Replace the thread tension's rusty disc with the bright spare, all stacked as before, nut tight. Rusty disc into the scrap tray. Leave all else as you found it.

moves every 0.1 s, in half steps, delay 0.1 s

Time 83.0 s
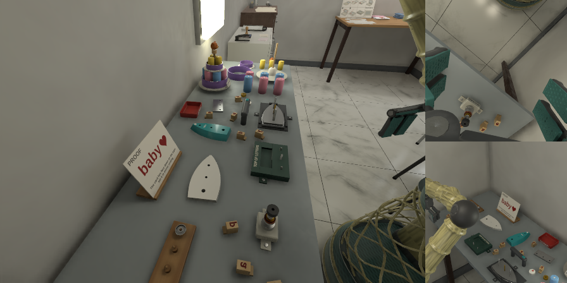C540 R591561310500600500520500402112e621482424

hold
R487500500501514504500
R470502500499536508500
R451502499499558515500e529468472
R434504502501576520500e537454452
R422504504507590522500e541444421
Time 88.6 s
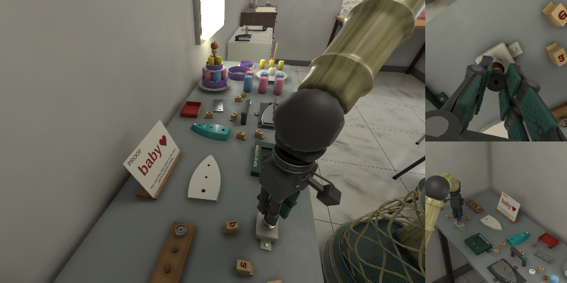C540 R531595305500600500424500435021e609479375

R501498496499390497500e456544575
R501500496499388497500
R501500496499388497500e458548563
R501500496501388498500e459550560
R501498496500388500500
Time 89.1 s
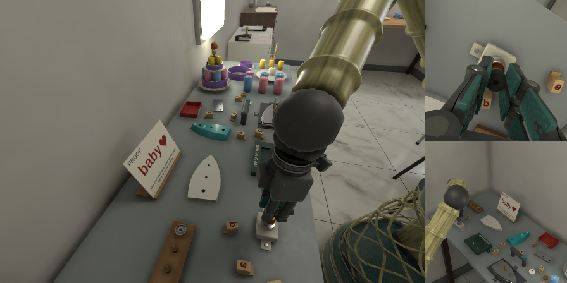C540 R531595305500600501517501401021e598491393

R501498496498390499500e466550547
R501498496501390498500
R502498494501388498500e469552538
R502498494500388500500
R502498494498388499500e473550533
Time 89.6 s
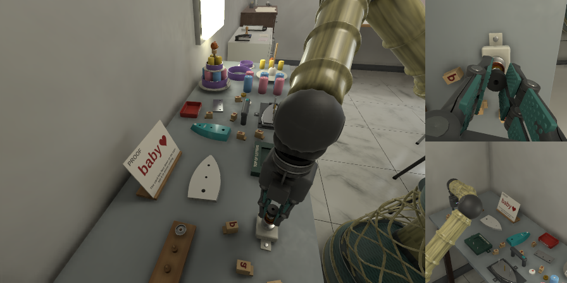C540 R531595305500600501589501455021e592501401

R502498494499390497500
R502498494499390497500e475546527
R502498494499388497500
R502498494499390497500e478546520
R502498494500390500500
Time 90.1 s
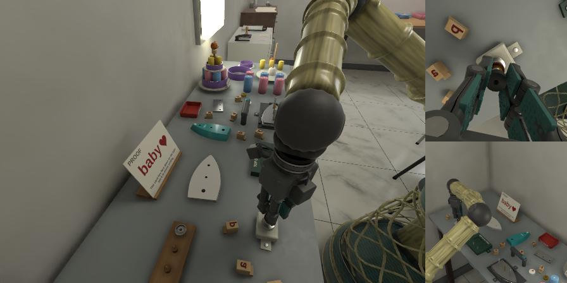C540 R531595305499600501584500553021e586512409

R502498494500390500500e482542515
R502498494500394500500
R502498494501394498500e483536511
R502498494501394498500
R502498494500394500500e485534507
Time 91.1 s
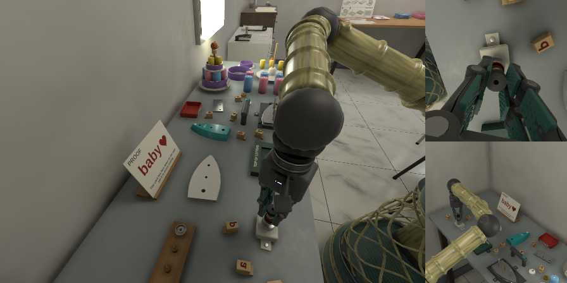C540 R531595305500600500419500558021e578531416

hold
hold
R502498494500500500512
hold
hold
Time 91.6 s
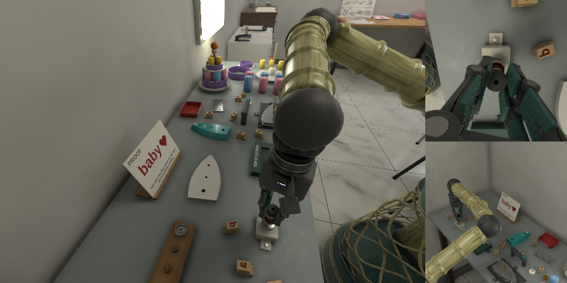C540 R531595305500600500414500552024e578532416

hold
R501500498500514500500e498504499
R501500498500552500500
R500500500500588500500e508478496
R502498501500604500500
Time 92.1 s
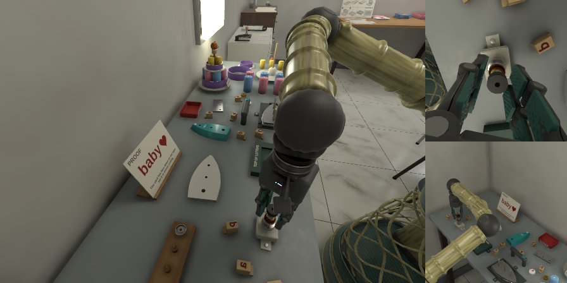C540 R531595304500600500438500578033e579529415

R500500500500606500500e511472493
R501500498500606500500
R500500500500606500500e512470491
R500498500500604500500
R500500500500606500500e514466490
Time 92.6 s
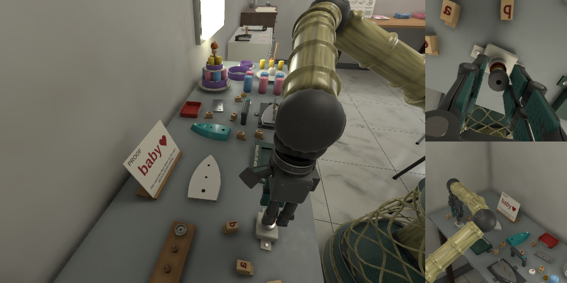C540 R531595305500600500522500598033e581523413

R500498500500608500500
R503498499500610500500e518464485
R503498499499610502500
R500500500500610500500e519460482
R500498500500612500500
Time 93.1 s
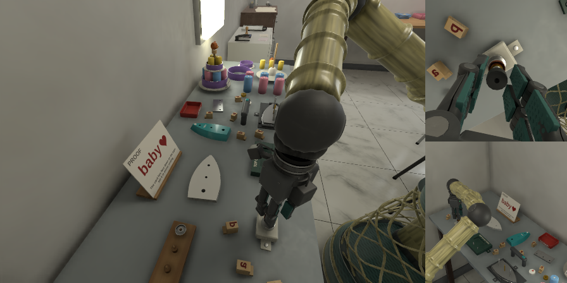C540 R531595305500600500594500533033e586513409

R500500500500610500500e521460478
R500498500500610500500
R500498500500610500500e523458472
R501498498500610500500
R500500500500610500500e528456463
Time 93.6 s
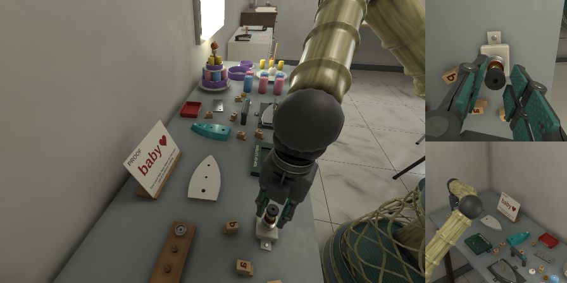C540 R531595304500600500569500428033e593499400

R500498500500610500500
R500498500500610500500e531454456
R501498498500610500500
R500500500500610500500e534456446
R500500500502610501500e537458445
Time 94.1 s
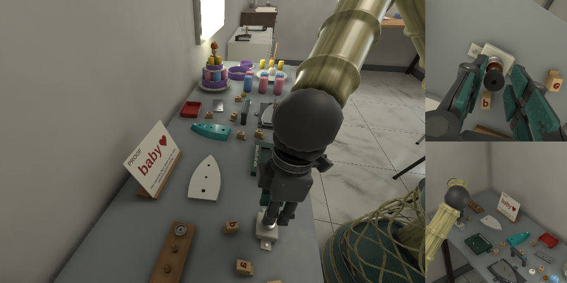C540 R531595304501600500473500404033e602486387

R502498501500610500500
R500498500500610500500e541462434
R500498500500610500500
R500500500500610500500e540468425
R500498500502610501500e540472425
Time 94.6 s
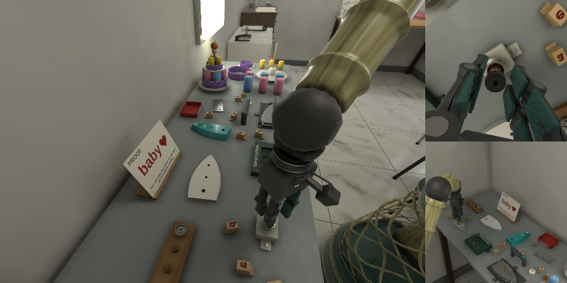C540 R531595305501600499407500465033e610478373

R502500501502610501500
R500500500500610500500
R500498500500610500500e539488416
R500498500500606500500
R500500500499572502500
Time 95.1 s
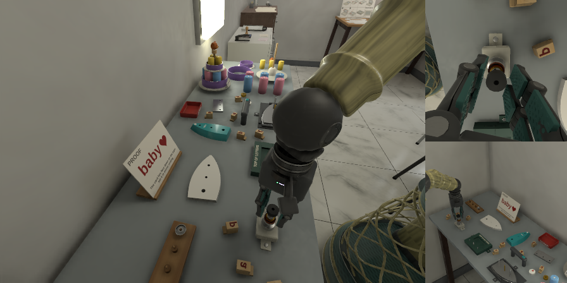C540 R531595304500600499422501562033e621473351

R501500498501528503500e510498478
hold
hold
R502500501500500500467
hold
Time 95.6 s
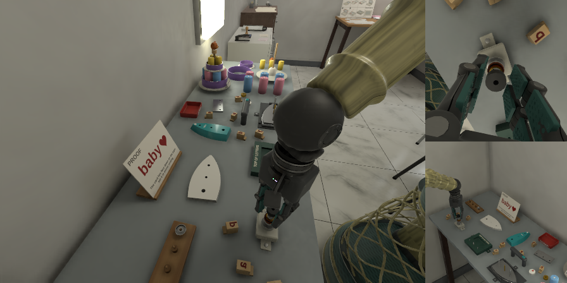C540 R531595304499600500437500578033e625472344

hold
hold
R501500498500496500500
R501500498501462498500
R501500498501418498500
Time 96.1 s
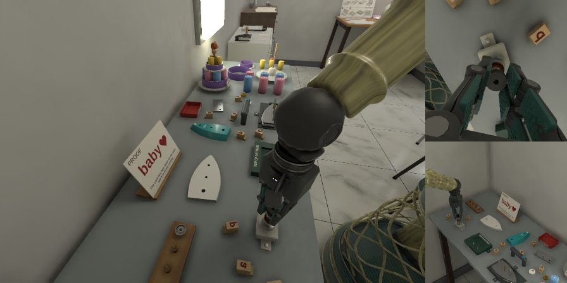C540 R531595305500600500429500571021e624472346

R501500498500394500500e463510584
R501500498500390500500
R501500498499390497500e455520590
R501500498499388497500
R501500498499388497500e454530587
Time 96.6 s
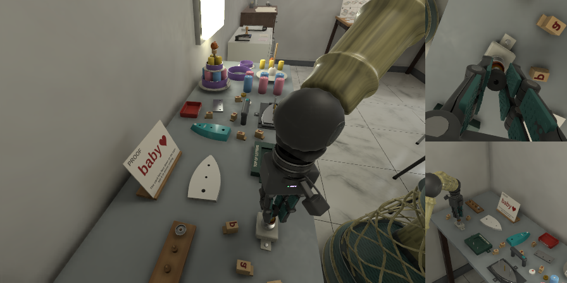C540 R531595305500600501401500488021e616475363

R501500498499390497500
R501500498499390497500e456540580
R501500498499390497500
R501500498499388497500e456548569
R501500498499390497500
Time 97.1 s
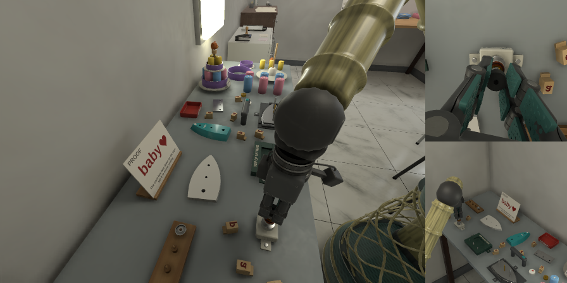C540 R531595305500600500460500408021e605483383

R501500498501390498500e459550560
R501500498501390498500
R501500498501390498500e466550547
R501500498501390498500
R501500498501390498500e471550539
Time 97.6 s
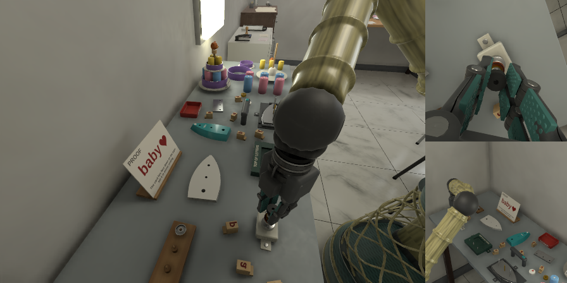C540 R531595305500600501558501419021e595496398

R501500498500388500500
R501500498500390500500e474548531
R501500498500390500500
R501500498500390500500e478544526
R501500498500388500500
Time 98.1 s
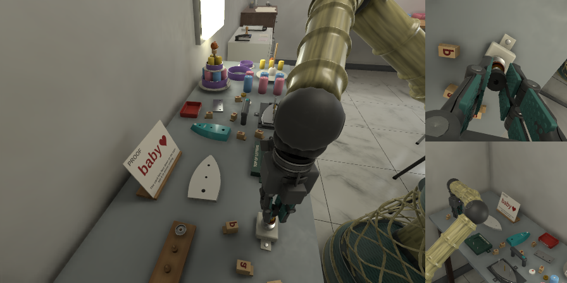C540 R531595305500600500600500508021e588508407

R500500500500390500500e480542520
R500500500500392500500
R500500500500394500500e484538515
R501498498500396500500
R500498500500396500500e485536512
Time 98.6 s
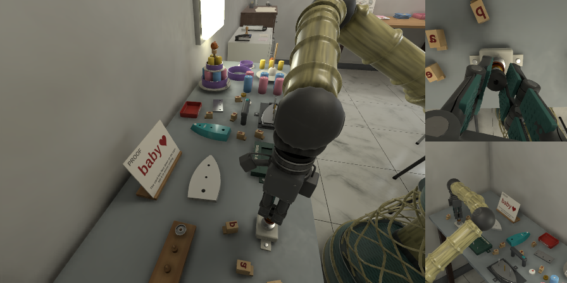C540 R531595305500600500545500589021e583519412

R500498500502394501500
R500496500502394501500e487534508
R500496500502396501500
R500496500502394501500e489528507
R500494500502396501500
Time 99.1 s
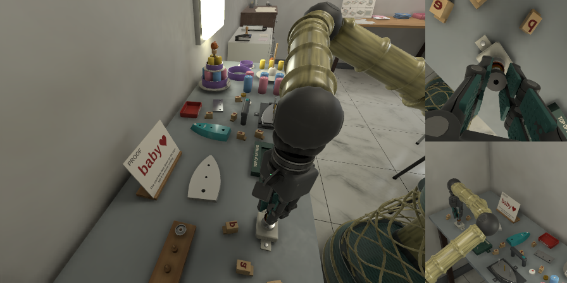C540 R531595305500600499451500587021e580528415

R500494500502412501500e492520504
R500494500502452501500
hold
R500494500500498500500
hold
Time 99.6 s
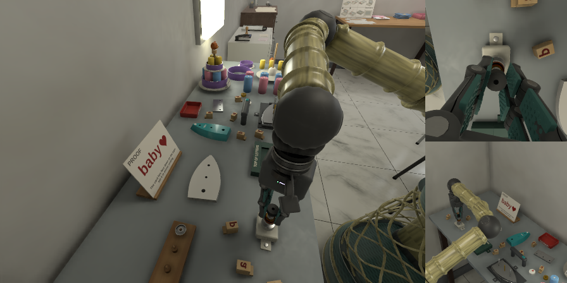C540 R531595305500600499414501552021e578533416

hold
R500494500500502500512
hold
hold
hold
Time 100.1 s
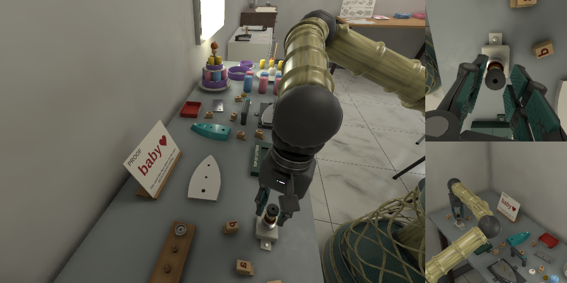C540 R531594305500600499414501552033e578533416

R501502498502516501500
R501502498500556500500e505486498
R503500499500590500500
R502500501500604500500e511472493
R500500500500606500500
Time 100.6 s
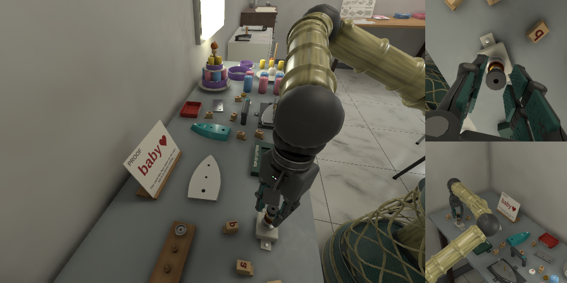C540 R531594305500600500448500585033e579529415

R501500498500606500500e510472491
R501498498500606500500
R501500498500604500500e512468490
R500500500500604500500
R500500500500604500500e515466488
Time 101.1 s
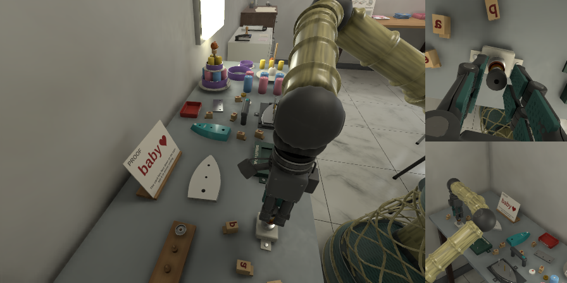C540 R531594305500600500543500590033e582521413

R501498498500604500500
R501498498500608500500e516464485
R500498500500610500500
R502500501500610500500e520462480
R501498498500610500500
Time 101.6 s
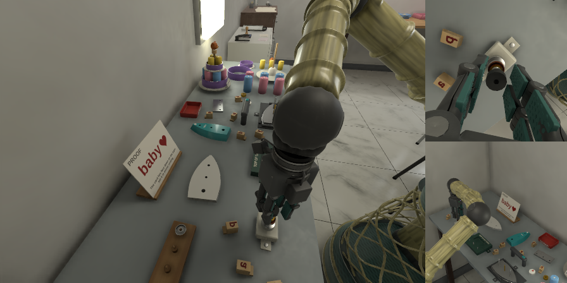C540 R531594305500600500600500502033e587509407

R501498498500610500500e522458474
R500498500500610500500
R500500500500612500500e524456468
R501500498500610500500
R501500498500608500500e529456461
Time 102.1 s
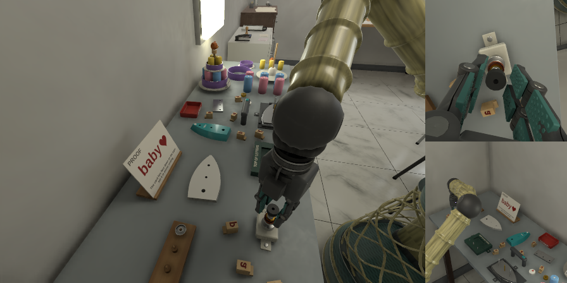C540 R531594305501600500561500421033e593500401

R502500501500610500500
R502498501500610500500e532454452
R500498500500612500500e534456448
R501500498500610500500e533458444
R500500500502610501500
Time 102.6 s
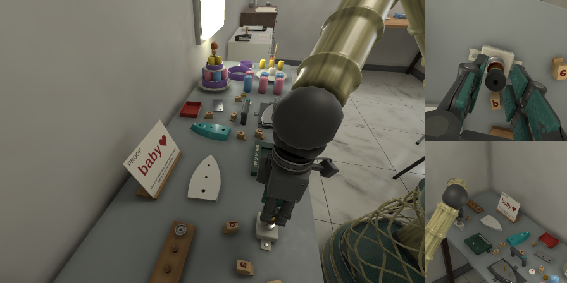C540 R531595305500600500463500407033e601487389

R500498500500610500500e538460435
R501498498500610500500
R500500500500610500500e538470429
R500500500500610500500
R500500500500608500500e539476421
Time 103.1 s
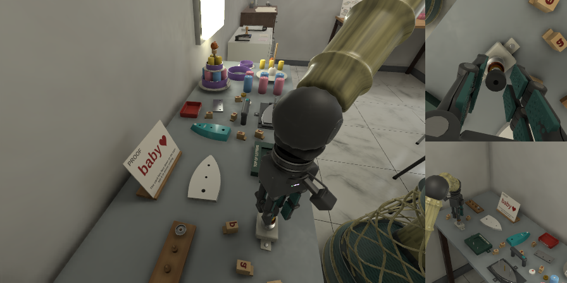C540 R531595305500600499401500484033e612477370

R500498500502610501500e541480417
R501500498502610501500
R503500499500606500500e539492416
R500498500500572500500
R499500502500528500500
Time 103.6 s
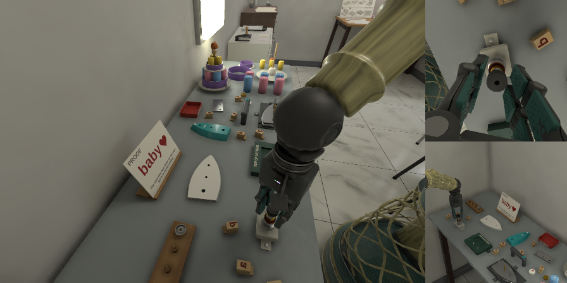C540 R531595304500600500433501574033e623473348

R499500502
hold
hold
hold
R500500500502500501467
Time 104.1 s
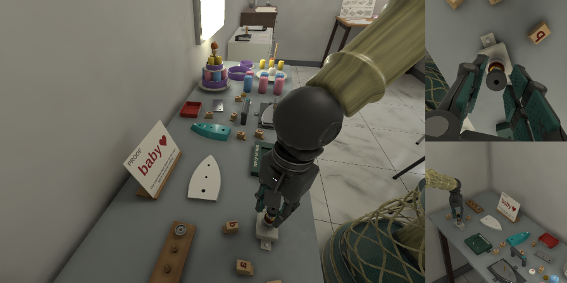C540 R531595305500600499437501578033e624472345

hold
hold
hold
R501500498500482500500
R501500498500440500500e478502554
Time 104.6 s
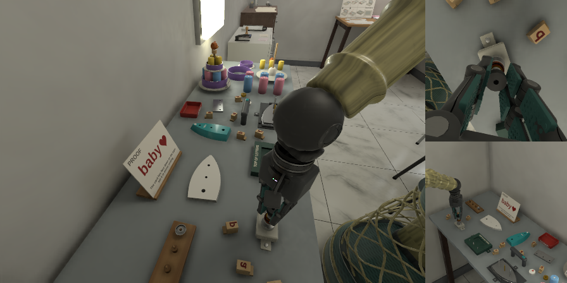C540 R531595305500600500436500577021e624473345

R501500498498406499500
R500500500498390499500
R501500498498388499500e456518593
R501500498499388497500
R501500498499388497500e453530589
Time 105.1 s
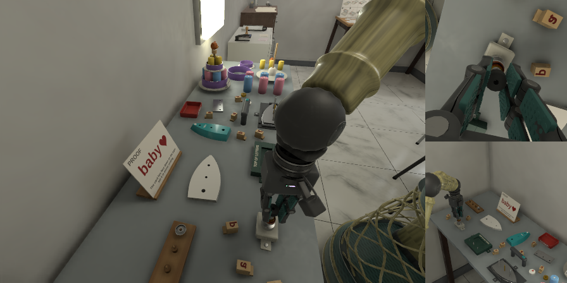C540 R531595305499600500400499498021e616475362

R501500498499390497500
R501500498499390497500e454538579
R501500498499390497500
R501500498501390498500e458546570
R501500498501390498500
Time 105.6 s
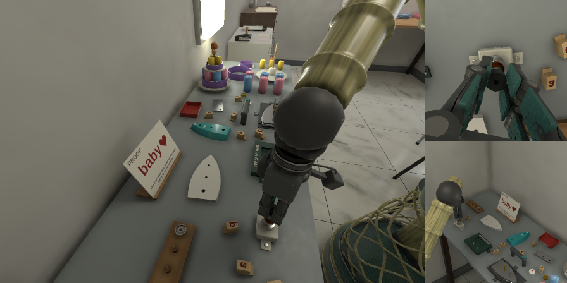C540 R531595305500600500451500413021e605483383

R501500498501390498500e463550557
R501500498501388498500
R501500498501390498500e466550547
R501500498500390500500
R501500498500390500500e471548540
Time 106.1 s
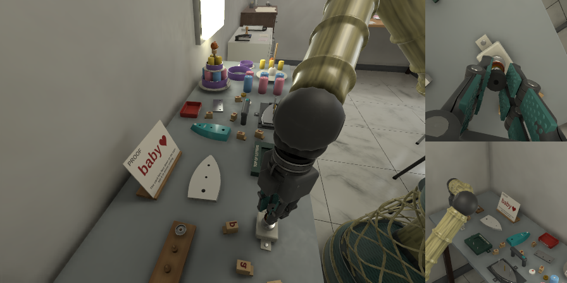C540 R531595305500600501559501419021e594498400

R501500498501390498500
R501500498501388498500e473548533
R501500498500388500500
R501500498498390499500e477546528
R501500498500390500500
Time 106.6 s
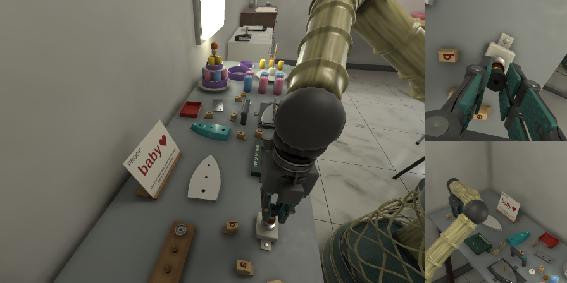C540 R531595305499600501600501499021e588508407

R500500500500390500500e479544522
R500500500501392498500
R500500500501394498500e484538515
R501498498500396500500
R501498498500394500500e485536512
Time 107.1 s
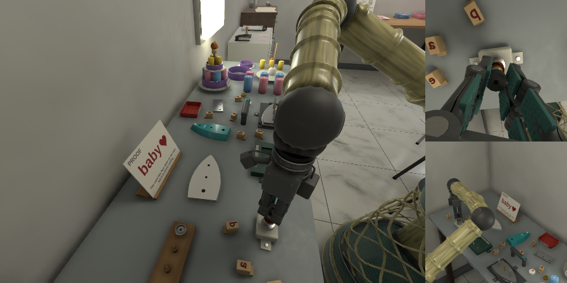C540 R531595305500600500554500584021e583519412

R500498500500394500500
R500496500500396500500e486534510
R500496500502396501500
R500496500502394501500e489530507
R500494500502396501500
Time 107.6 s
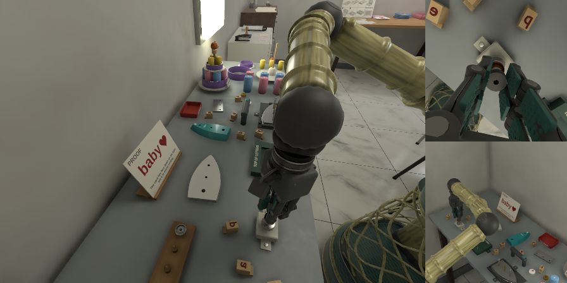C540 R531595305500600500451500587021e579530416

R500494500500398500500e492524505
R500494500499430502500
R500494500499472502500
hold
hold
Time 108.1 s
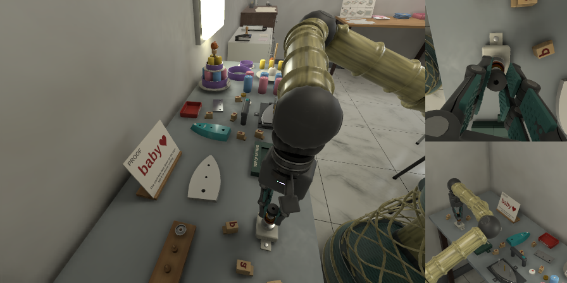C540 R531595305501600500414501552021e578533416

R500494500499500502512
hold
hold
hold
R501502498502518501500
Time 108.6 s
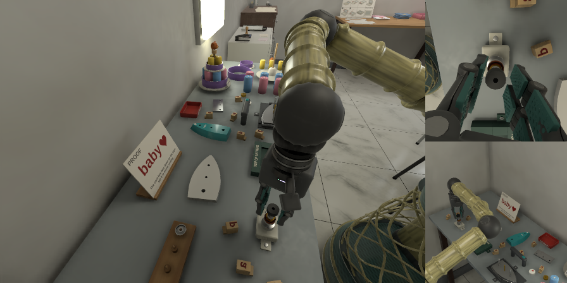C540 R531594305500600499414500552033e578533417

R501500498500558500500e504486495
R503498499500590500500
R502500501500602500500e508476495
R501500498500606500500
R501500498498606499500e512470491
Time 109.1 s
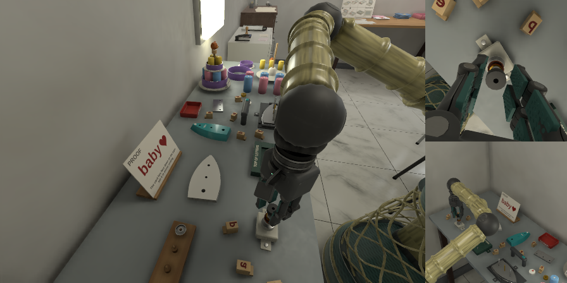C540 R531594305500600500465500594033e579528415

R501500498498606499500e512472491
R500500500500604500500
R500500500500604500500e513468488
R501498498500606500500
R503500499500606500500e514466486
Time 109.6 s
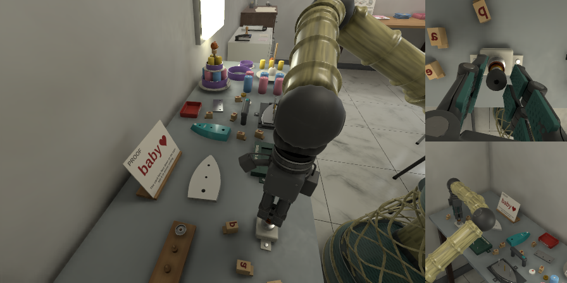C540 R531594305500600500567500574033e583518412

R500498500500606500500
R500498500500610500500e517462483
R500498500500610500500
R501500498500610500500e521460478
R501500498500610500500
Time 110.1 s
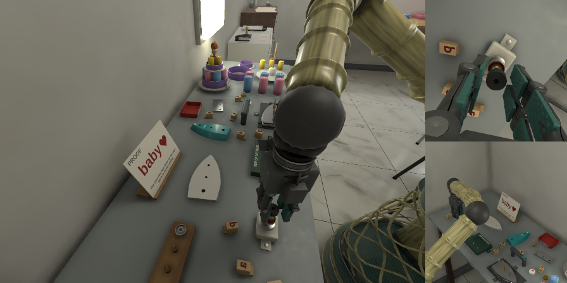C540 R531594305500600500598500482033e588508407

R500500500500610500500e523458472
R500498500500612500500
R502500501500612500500e527454467
R503498499500610500500
R501500498500610500500e530456458
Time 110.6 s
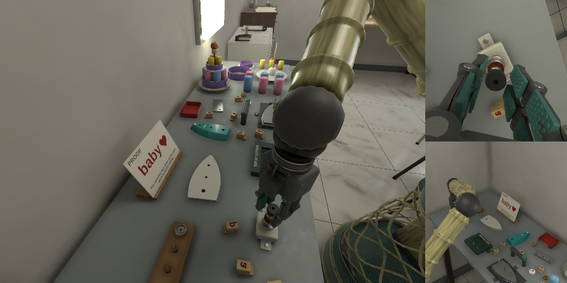C540 R531594305500600500544500410033e594498400

R500498500500610500500
R500500500500610500500e532456452
R500498500500610500500
R501500498500610500500e536458441
R501500498500610500500
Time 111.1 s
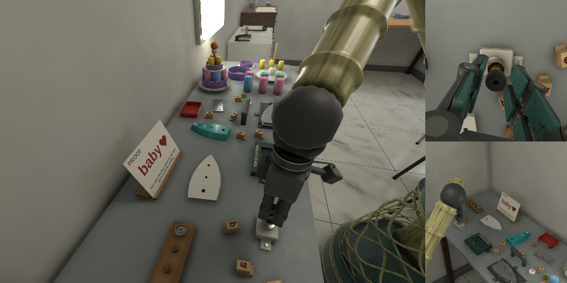C540 R531594305501600500445500417033e603486387

R500500500500610500500e539462433
R500498500502610501500
R500498500502610501500e540470425
R501498498500610500500
R502500501499610502500e541480421
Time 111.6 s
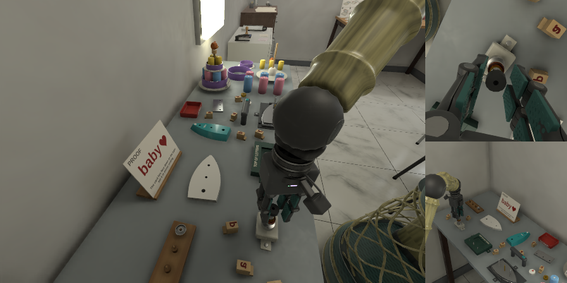C540 R531594305500600500400500505033e613476368

R502500501499608502500
R501500498500606500500e539490416
R500498500500572500500
R500500500502530501500
hold
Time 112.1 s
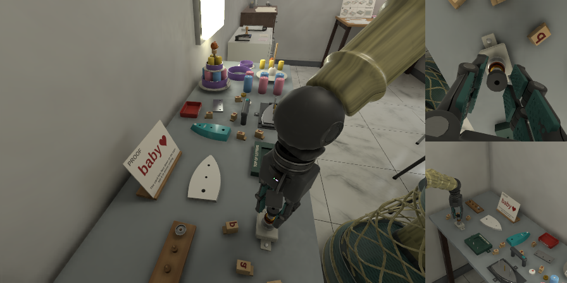C540 R531594304500600499437500578033e623472348

hold
R500500500500498500467
R500500500
hold
hold
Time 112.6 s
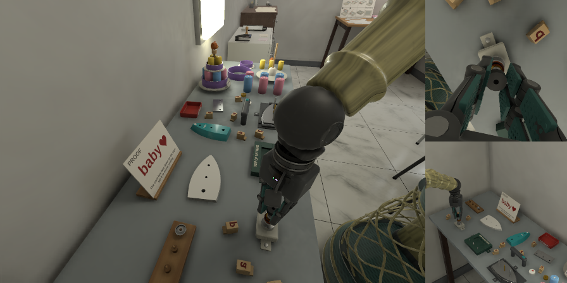C540 R531594305500600500437500578021e624472347

R501500498500496500500
R501500498500462500500
R501500498500420500500e469506568
R501500498500396500500
R501500498501388498500e457518591
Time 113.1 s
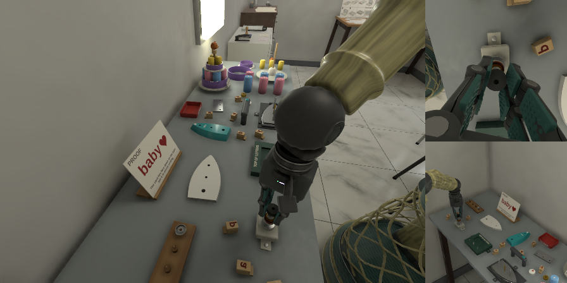C540 R531594305500600500413500548021e621473353

R501500498501388498500
R501500498498390499500
R501500498498388499500e455534584
R501500498499388497500
R501500498499388497500e456542575
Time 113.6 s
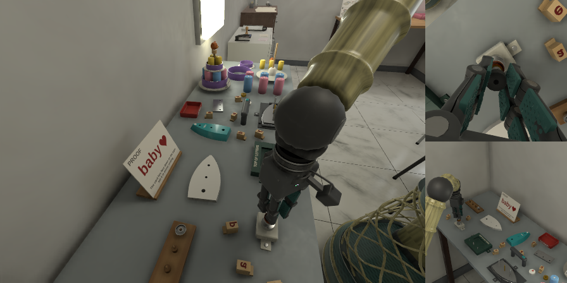C540 R531594305500600500420500440021e608481379

R501500498501388498500e455546571
R501500498501390498500
R501500498499390497500e460550558
R501500498501388498500
R501500498501390498500e463552548
